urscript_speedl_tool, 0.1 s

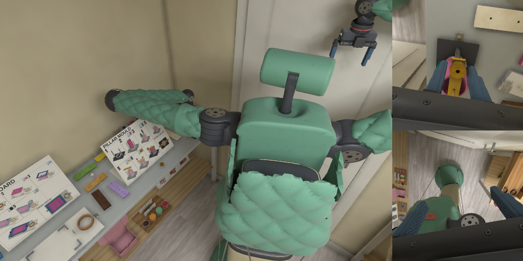R 570 507 899, 0 100 0, 98 0 -21, 110. L -98 1151 1317, 0 100 0, -73 0 69, 36. Base. Camera 1289, -3 69 72, 100 4 0

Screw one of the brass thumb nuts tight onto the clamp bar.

speedl(in_tool([0.000, 0.000, 0.000, 0.00, 0.00, 0.00]), a=5) # right
rq_move(0) # right
speedl(in_tool([0.004, -0.005, -0.011, 0.00, 0.00, -2.07]), a=5) # left
rq_move(171) # left
set_base([0.000, 0.000, 0.00])
